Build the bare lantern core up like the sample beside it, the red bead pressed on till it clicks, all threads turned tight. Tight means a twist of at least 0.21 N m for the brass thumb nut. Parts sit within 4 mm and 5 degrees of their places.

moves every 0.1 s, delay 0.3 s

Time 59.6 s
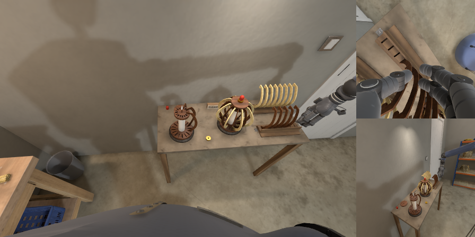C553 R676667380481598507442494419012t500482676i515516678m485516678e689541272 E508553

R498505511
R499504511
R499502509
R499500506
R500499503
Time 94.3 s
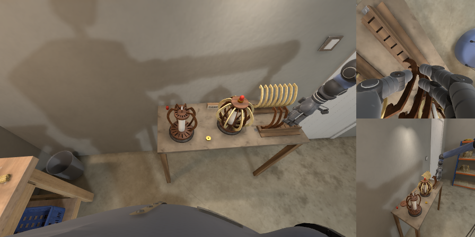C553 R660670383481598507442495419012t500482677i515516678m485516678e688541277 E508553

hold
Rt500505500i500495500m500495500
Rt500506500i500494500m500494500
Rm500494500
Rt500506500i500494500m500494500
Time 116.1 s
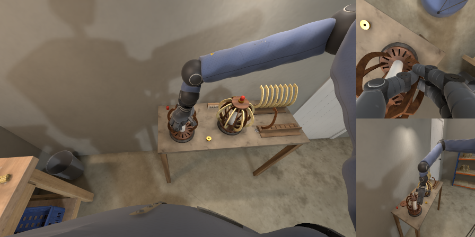C553 R502662367486598512416495447000t500494675i515503675m485507677e613539358 E508553

R497503499
R498504499
R498504499
R499504498
R499504498
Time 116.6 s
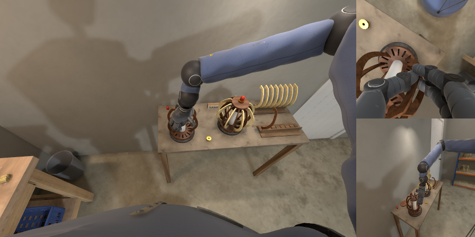C553 R501663367486598512416495446000t500494675i515503675m485507677e613540359 E508553

R499503499
R499501500
R499501500m500473484
R499503500
R498504499
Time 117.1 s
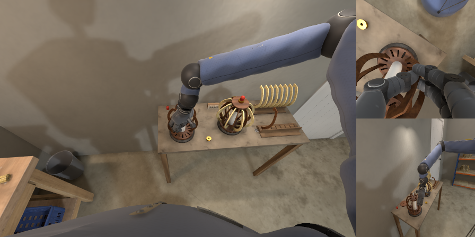C553 R501665367486598512416495446000t500494675i515503675m485507677e613542359 E508553

R498504499
R499503499
R499502499
hold
hold
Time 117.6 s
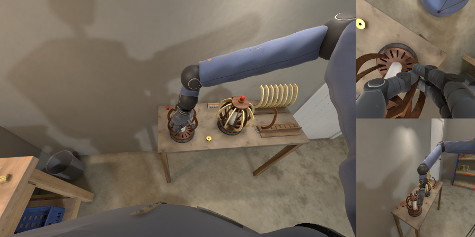C553 R501667367486598512416495446000t500494675i515503675m485507677e612543359 E508553

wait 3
R499500499
hold
hold
Rt500518491i500487493m500478488
R499500500t500507497i500495498m500491496
Rt500499500i500501500m500501500
Rt500498500i500502500m500502500
Rt500497500i500503500m500503500
Rt500496500i500504500m500503500
hold
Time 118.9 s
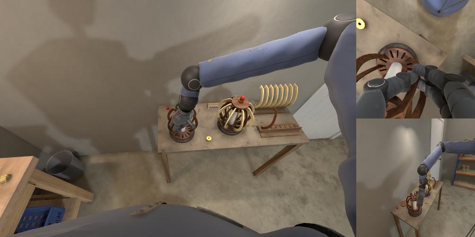C553 R501668368486598512416495446000t500493675i515504676m485508678e613544359 E508553

Rt500497500m500502500
Rt500499500
Rt500498501i500503501
Rt500497501i500505502m500501500
Rt500497501i500505502m500501500
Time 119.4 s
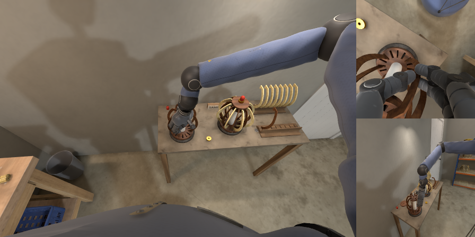C553 R501668367486598512416495446000t500488675i515508676m485513678e613544359 E508553

R498499499m500501500
Ri500502501m500501500
R498499498
R496496493
R494494485i500501500
R492491479
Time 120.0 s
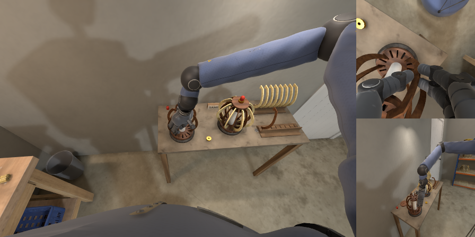C553 R501668367486598512416495446006t500485676i515513678m485514678e612544359 E508553

R492490475e492494503
R498491479
R508494486499499499500
R524495493499498499500
R537497498500497500500
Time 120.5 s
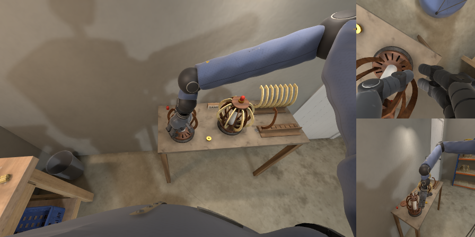C553 R498665360486598512416495447007t500485676i515514678m485514678e610542360 E508553

R549497501501496500500e555497472
R556498502501495500500e559495466
R559497503502495499500e563495460
R559497504503496499500e562496456
R560498504504496499500
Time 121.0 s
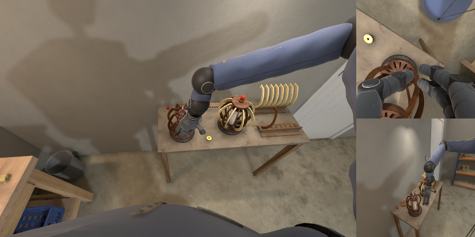C553 R513662357486598512418496443007t500485676i515514678m485514678e625539353 E508553

R560498505504496499500t500498500i500501500m500501500
R560499505504496498500e554501446
R560499506505496498500e550501443
R560498506506495499500e549502438
R560497505505496499500e547504434
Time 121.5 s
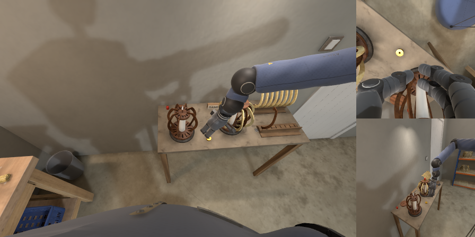C553 R544662359486598516423499436008t500484676i515515678m485514678e655538330 E508553

R560497505505496499500e542505433
R560500505505496499500t500499500i500501500m500501500e537508433
R560498506506496499500e533507432
R560498506506496500500e528505433
R560499506505496500500
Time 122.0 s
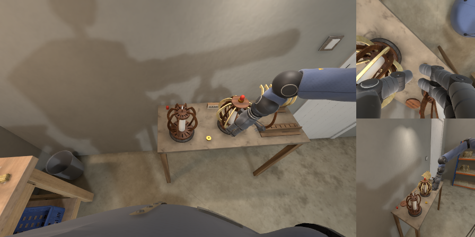C553 R576661363485596523428506431010t500483676i515515678m485515678e678538299 E508553

R561499507504496500500
R560499507504496499500
R560500507504496499500
R558500509503496500500e507502463
R556501510502496500500
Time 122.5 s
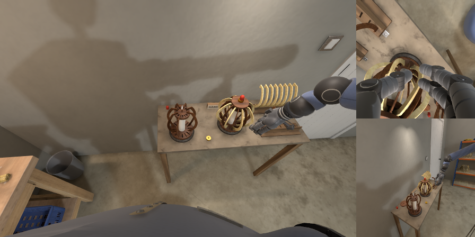C553 R608661367483594531434512426012t500482676i515516678m485516678e691542267 E508553

R546503511501496499500
R536506511501497499500
R522507512
R510508510
R502504506
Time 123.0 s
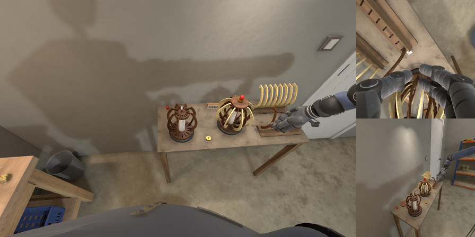C553 R637663372480592533440515421012t500482676i515516678m485516678e694544251 E508553

R499500502500500500500
R499498499
hold
R499499499
R498503504500500499500
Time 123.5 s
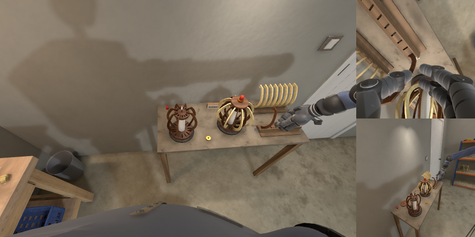C553 R644666376480592533441515420012t500482676i515516678m485516678e694545252 E508553

R497507509
R496508512501500499500
R497505512
R499502509500500499500
R500500507
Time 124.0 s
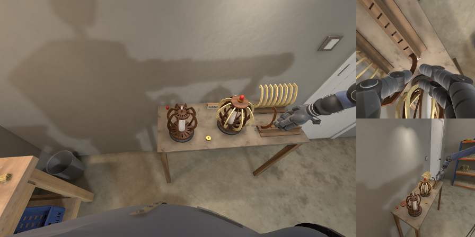C553 R644668378480592533441516420012t500482676i515516678m485516678e694545256 E508553

R500499504
R500499501
hold
Rt500502500i500497500m500497500
Rt500504500i500495500m500495500
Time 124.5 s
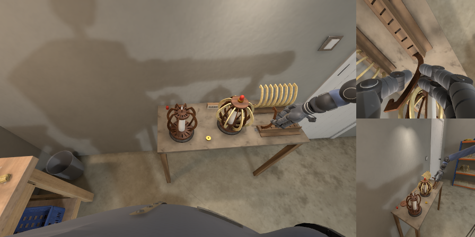C553 R644670383481593533442516420012t500482676i515516678m485516678e693545261 E508553

R499498500i500495500m500495500
Rt500504501i500495500m500495500
Rt500504501i500495500m500495500
Rt500504500i500495500m500496500
Rt500505498i500496499m500496499
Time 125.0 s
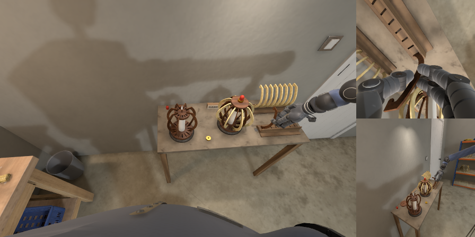C553 R644671383481592533442516420004t500486676i515512678m485512678e693545261 E508553

R499496499t500515492i500489494m500488494
R499493499t500525486i500482490m500480489
R499489499t500526484i500480489m500476487e501495498
R499485499t500524486
R499481499
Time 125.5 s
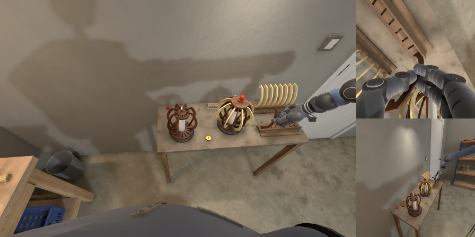C553 R644670383481592533442516420000t500492675i515504676m485507678e693545261 E508553

R498480499
R498481499
R499484499t500523487
R499488500
R499491500
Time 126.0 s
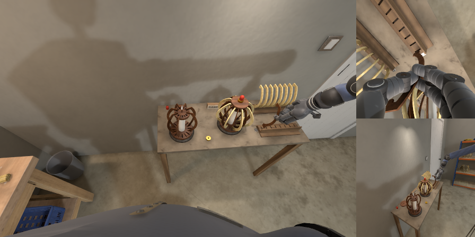C553 R644662383481592533442517420000t500494674i515502675m485507677e693543258 E508553

hold
R499497499
hold
hold
Rm500476487
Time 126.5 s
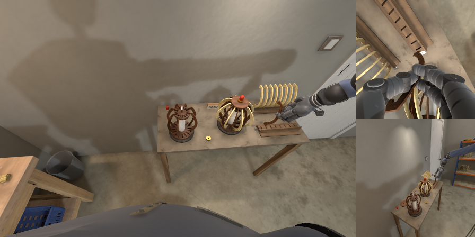C553 R644658383481593533442516420000t500494674i515502675m485507677e693542257 E508553

hold
hold
R499497499
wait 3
R492497495500499500500
R483496489
R471497481500497500500
R462498474500496500500t500522488m500475486e501501493
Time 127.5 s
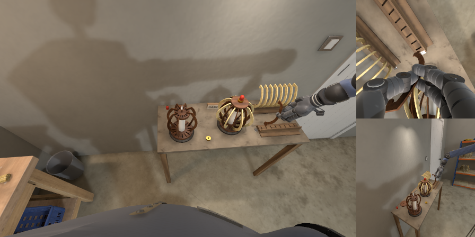C553 R644658383481593533442516420000t500494674i515502675m485507677e693542257 E508553

R453499469500495500500e501499495
R447500467500495500500
R443500467500494500500
R442500469500494500500
R440498476499494500500
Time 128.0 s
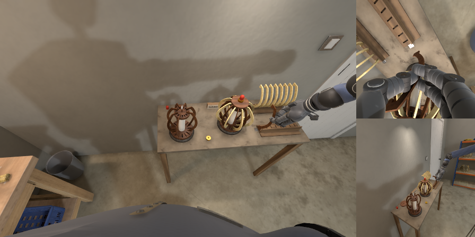C553 R629657373480592532446517417000t500494674i515502675m485507677e694542254 E508553

R438498483499495500500e492495534
R435497493499495500500e487493548
R435495501499495501500e483493555
R434494506499494501500e478494560
R434493507500494500500e474493562
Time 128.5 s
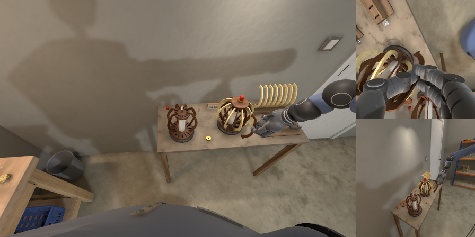C553 R598658360478593530455517413000t500494674i515502675m485507677e692542264 E508553

R434495506500495500500e469498563
R435492507500495500500e465494562
R435494506500494500500e462495559
R435494507500494500500e458497557
R435498507500494500500m500474485e456500554
